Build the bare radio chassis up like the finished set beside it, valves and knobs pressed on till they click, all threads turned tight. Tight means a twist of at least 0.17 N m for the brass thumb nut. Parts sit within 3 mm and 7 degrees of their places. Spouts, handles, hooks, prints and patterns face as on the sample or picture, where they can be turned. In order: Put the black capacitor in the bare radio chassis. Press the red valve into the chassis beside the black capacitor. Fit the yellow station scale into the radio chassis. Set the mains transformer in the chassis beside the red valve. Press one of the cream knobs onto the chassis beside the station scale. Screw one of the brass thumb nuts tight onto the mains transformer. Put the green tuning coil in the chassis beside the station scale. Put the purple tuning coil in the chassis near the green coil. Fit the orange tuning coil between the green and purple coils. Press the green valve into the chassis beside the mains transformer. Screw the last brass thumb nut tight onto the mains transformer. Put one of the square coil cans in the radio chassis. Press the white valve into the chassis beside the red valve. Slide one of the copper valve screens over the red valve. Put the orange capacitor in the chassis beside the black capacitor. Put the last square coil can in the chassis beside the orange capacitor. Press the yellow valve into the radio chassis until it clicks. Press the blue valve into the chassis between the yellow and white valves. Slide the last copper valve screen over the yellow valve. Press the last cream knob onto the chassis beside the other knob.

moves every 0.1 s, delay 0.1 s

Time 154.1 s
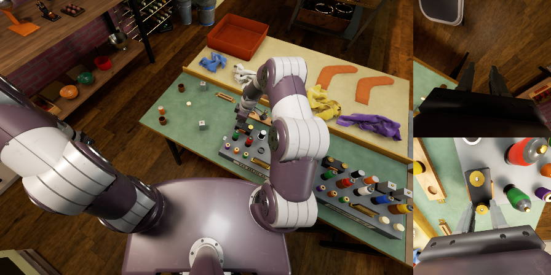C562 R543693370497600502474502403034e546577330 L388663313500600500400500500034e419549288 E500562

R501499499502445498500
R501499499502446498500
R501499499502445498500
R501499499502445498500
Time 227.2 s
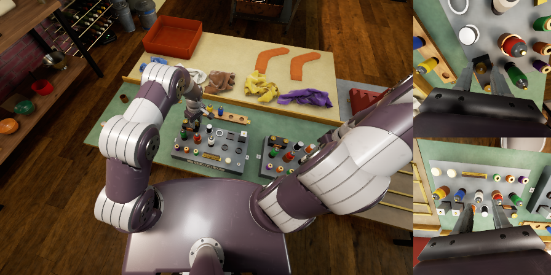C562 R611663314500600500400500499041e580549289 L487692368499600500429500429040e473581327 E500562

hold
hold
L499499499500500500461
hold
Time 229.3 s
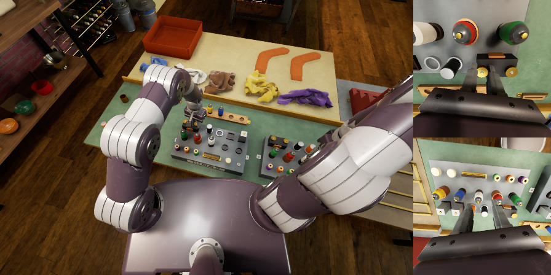C562 R611663314500600500400500499041e580549289 L487693368500600501410500544035e473581327 E500562

hold
hold
hold
L498492499
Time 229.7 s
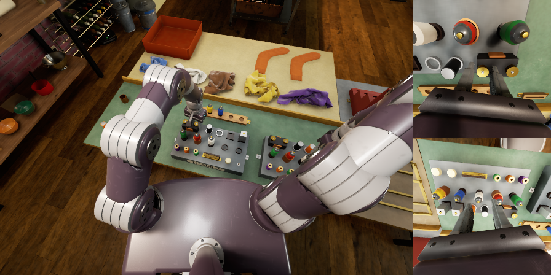C562 R611663314500600500400500499041e580549289 L487693368500600501411500545035e473582328 E500562

L499485499
L499480499
L499479499
L499483499
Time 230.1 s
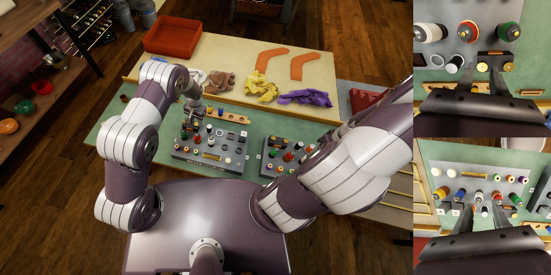C562 R611663314500600500400500499041e580549289 L487685368500600501411500545035e472576325 E500562

L499488499
L499493499
hold
hold
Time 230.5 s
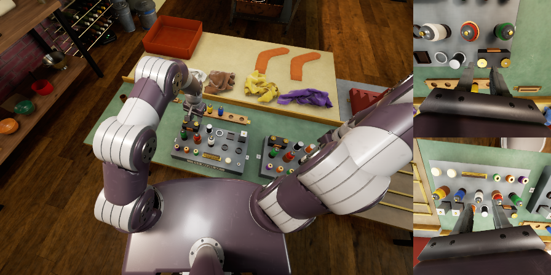C562 R611663314500600500400500499041e580549289 L487682368500600501411500545035e472574324 E500562

hold
B501502497
B503507487
B506514472
B509522458
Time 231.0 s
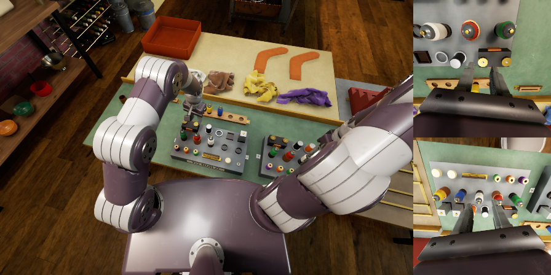C562 R610663314500600500400500499041e578549288 L486682368500600501411500545035e471574326 E500562

B512528447
B514533439
B515536432
B516537428
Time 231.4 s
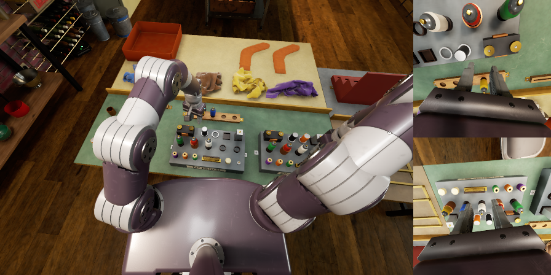C562 R611663314500600500400500499041e578549288 L487682369500600501411500545035e472574326 E500562

B517537428
B516536431
B515533437
B512528446
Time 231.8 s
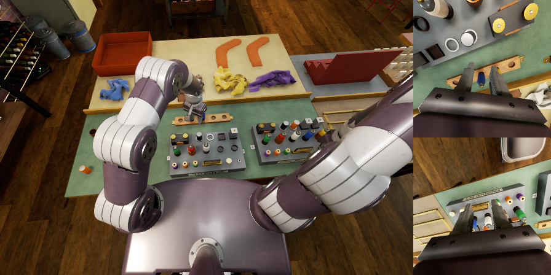C562 R611663314500600500400500499041e579549288 L487682368500600500411500545035e472574326 E500562

B509522458
B506516470
B503508485
hold
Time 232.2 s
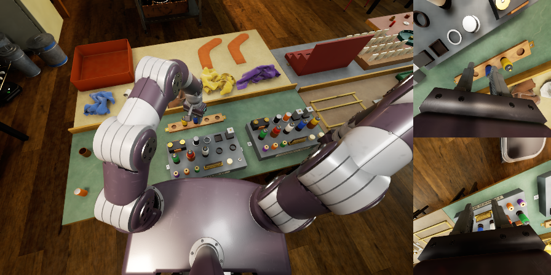C562 R611663314500600500400500499041e580549288 L487682368500600501411500545035e473574324 E500562

hold
L490500496500499500513 B500500500
L476501494500497500500
L463503491500495500500
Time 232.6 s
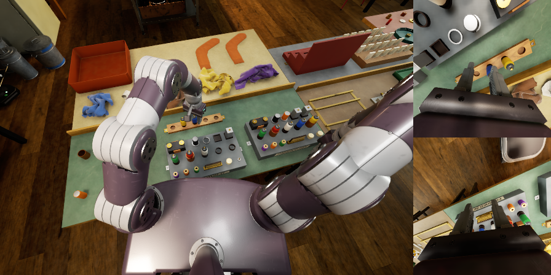C562 R611663314500600500400500499041e579549289 L483682368500600501410500544049e468573324 E500562

L454504488500494500500
L450504485500494500500
L448503484500493500500
L448504483500493500500
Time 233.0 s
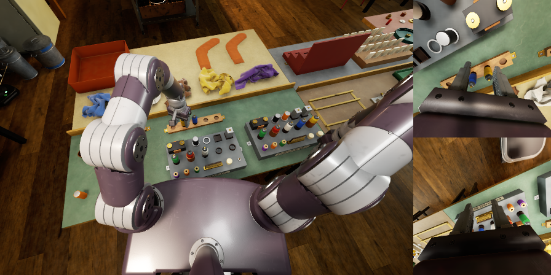C562 R611663314500600500400500499041e580549289 L464684362501600501406500535048e457570323 E500562

L448504482500493501500
L447504480499493501500
L447504478499493501500
L449505476500493501500
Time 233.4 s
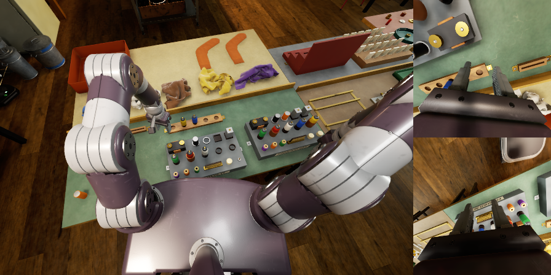C562 R611663314500600500400500499041e580549289 L442686355501600500403501525048e443569321 E500562

L450504475500493501500
L451504474500493501500
L451504472500493501500
L452504470500493501500
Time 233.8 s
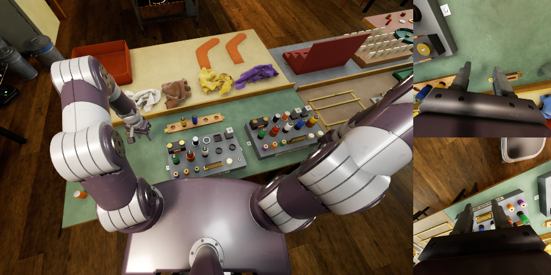C562 R611663314500600500400500499041e580549289 L420688344500600501401500515048e428569316 E500562

L454504468499493501500
L455505467499493501500
L455505466499493501500
L457504464500493501500
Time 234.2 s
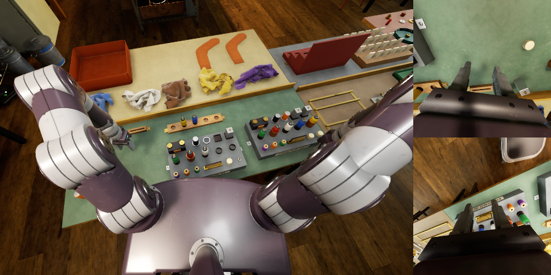C562 R611663314500600500400500499041e580549289 L400691331500600500400500504048e414570308 E500562

L458504463500493501500
L459504461499493500500
L460504460499492500500
L462505459499492501500
